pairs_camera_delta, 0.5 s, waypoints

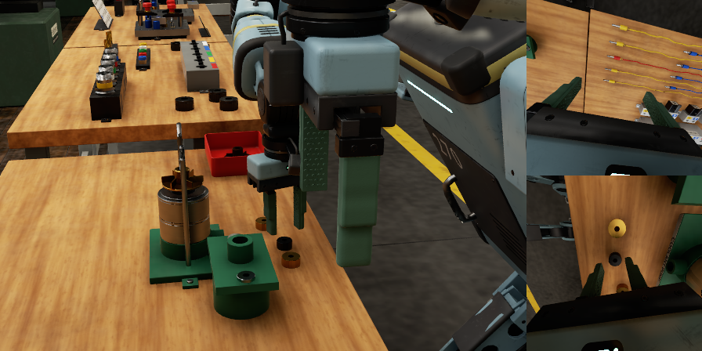R 36 79 1086, 2 93 36, -91 17 -38, 39. L 47 21 459, 1 93 37, 13 36 -92, 110. Base. Camera 516, -1 -93 -37

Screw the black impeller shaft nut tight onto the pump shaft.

R: position x=-3 y=+27 z=+12 rotation rx=+0.4 ry=+0.1 rz=+0.2 | L: position x=+0 y=+1 z=+0 | base forward=+0 left=+0 turn_left=+0.0
